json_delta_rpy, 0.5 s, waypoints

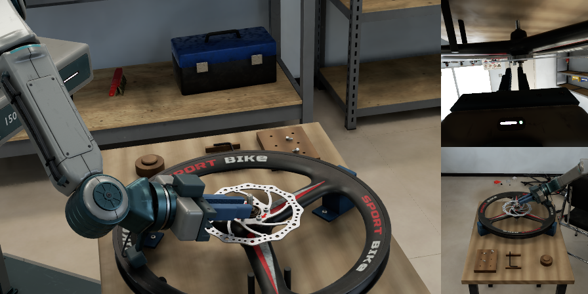R 717 -207 120, 58 74 -34, -79 61 0, 13. Camera 1099 -1018 745, -39 77 -50, 90 42 -5

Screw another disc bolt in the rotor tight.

{"arm": {"position": {"x": 2.9, "y": -0.4, "z": 7.3}, "rotation": {"roll": -33.2, "pitch": 22.8, "yaw": 6.3}}}
